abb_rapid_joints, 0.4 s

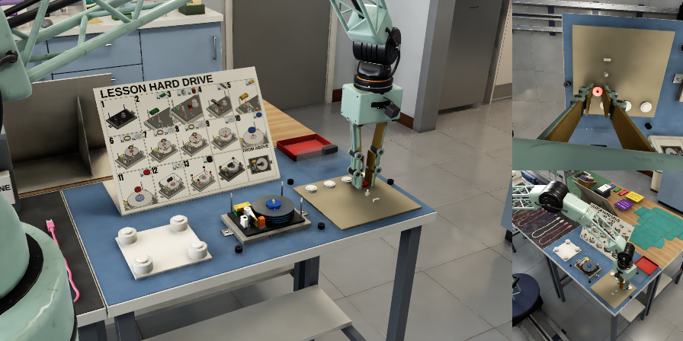R joints -5 73 60 0 47 -57, 1036 84 25, 0 0 -100, -88 47 0, 23. Torso joints 288. Base. Camera -110 -517 665, 69 57 -44, 64 -77 0
MoveAbsJ [-4.8,73.4,59.8,-0.1,46.6,-56.9], vmax, fine, tool0;
g_MoveTo 23.2;
Set_torso [287.6];
Set_base [0.0,0.0,0.0];

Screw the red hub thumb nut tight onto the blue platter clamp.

MoveAbsJ [-5.1,70.0,63.7,-0.1,46.0,-61.7], vmax, fine, tool0;
g_MoveTo 10.8;
Set_base [0.1,-0.1,0.0];
